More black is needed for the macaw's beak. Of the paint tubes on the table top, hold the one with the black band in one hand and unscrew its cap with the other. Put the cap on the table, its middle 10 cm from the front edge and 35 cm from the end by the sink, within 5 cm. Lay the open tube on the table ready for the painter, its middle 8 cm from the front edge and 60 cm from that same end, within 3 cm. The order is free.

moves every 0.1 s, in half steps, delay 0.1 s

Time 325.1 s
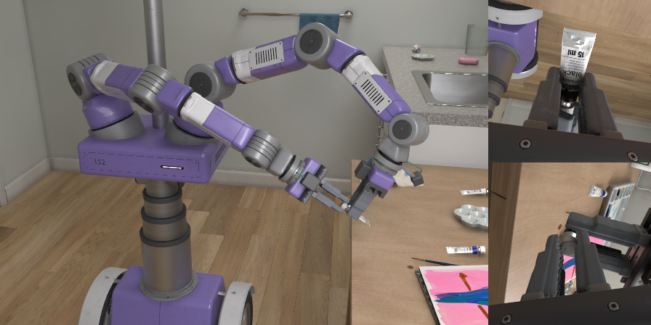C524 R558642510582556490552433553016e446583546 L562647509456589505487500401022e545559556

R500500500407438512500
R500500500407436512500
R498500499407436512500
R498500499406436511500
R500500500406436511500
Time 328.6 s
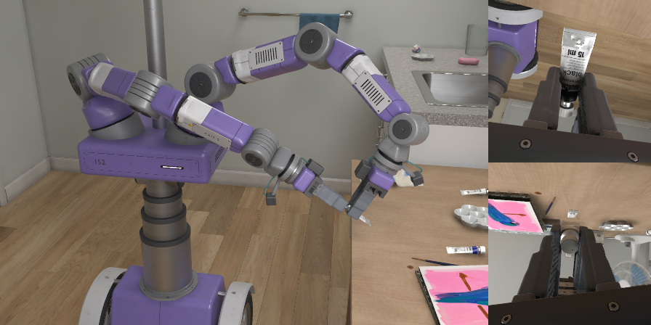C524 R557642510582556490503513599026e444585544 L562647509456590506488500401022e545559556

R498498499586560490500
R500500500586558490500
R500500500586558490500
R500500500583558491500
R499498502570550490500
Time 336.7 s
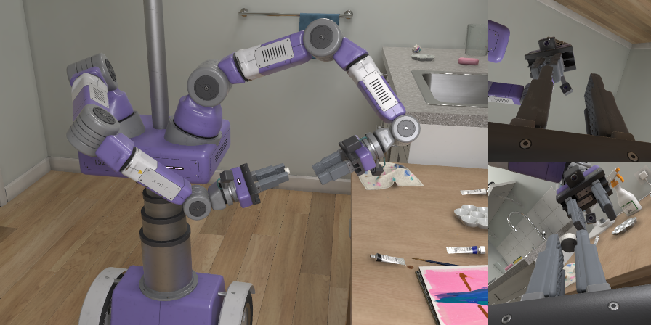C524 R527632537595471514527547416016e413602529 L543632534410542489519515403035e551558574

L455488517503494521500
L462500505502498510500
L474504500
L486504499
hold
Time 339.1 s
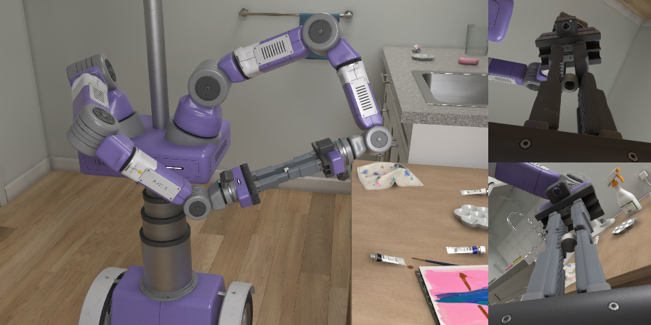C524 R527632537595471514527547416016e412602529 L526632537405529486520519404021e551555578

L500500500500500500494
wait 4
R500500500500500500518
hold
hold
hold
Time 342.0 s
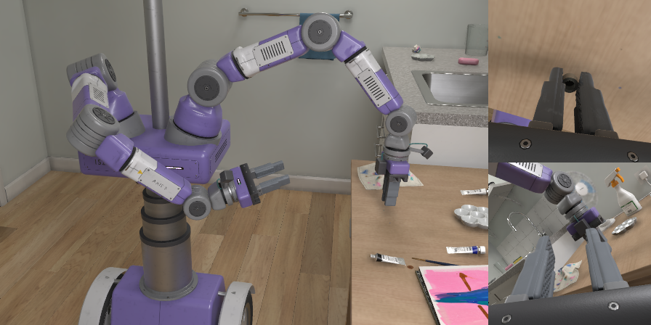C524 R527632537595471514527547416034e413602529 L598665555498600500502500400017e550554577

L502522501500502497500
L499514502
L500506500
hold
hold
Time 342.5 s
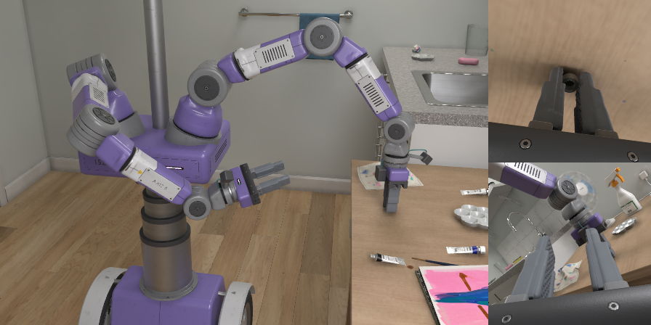C524 R527632537595471514527547416034e413602529 L599669555500600500501500400017e551557577

L498500499500500500515
hold
hold
hold
hold
hold
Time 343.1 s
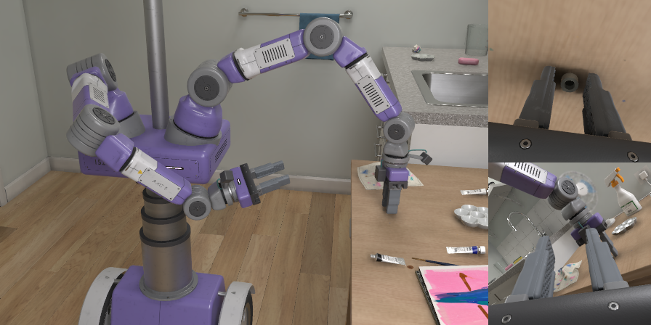C524 R527632537595471514527547416034e413602529 L599669555500600500501500400032e551557576

hold
L500494500
L499486502
L499472502
L497460500500500500529
L489446501
L479438503
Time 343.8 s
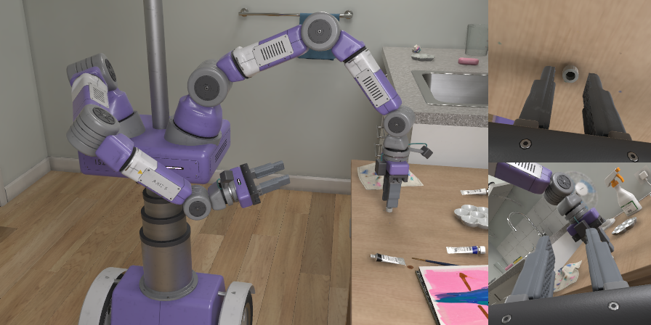C524 R527632537595471514527547416034e413602529 L599663555500600500501500400032e549552577

L475434505
L472438506
L478452505
L486470504
L494486501
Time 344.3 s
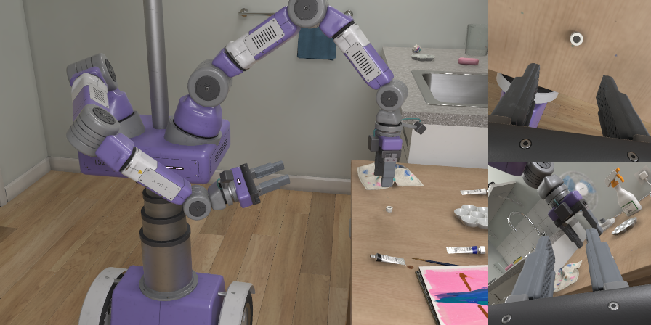C524 R526632537595471514527547416034e413602529 L592647556500600500501500400061e541539579

hold
hold
hold
hold
hold
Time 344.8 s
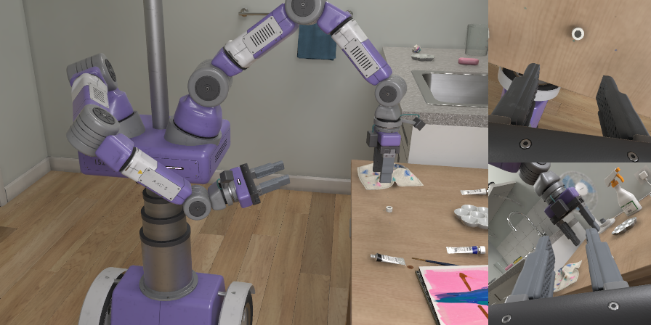C524 R527632537595471514527547416034e413602529 L592645556500600500501500400061e540537579

hold
hold
hold
hold
hold
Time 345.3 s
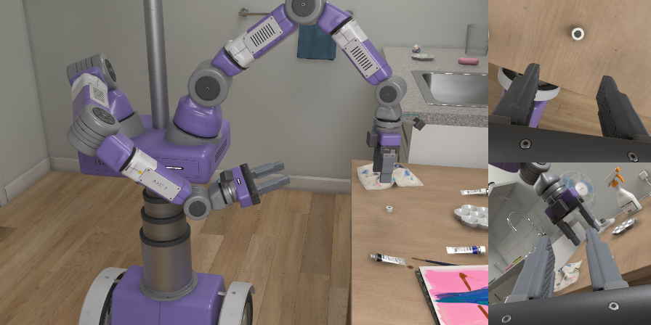C524 R527632537595471514527547416034e413602529 L592645556500600500501500400061e540537579

done
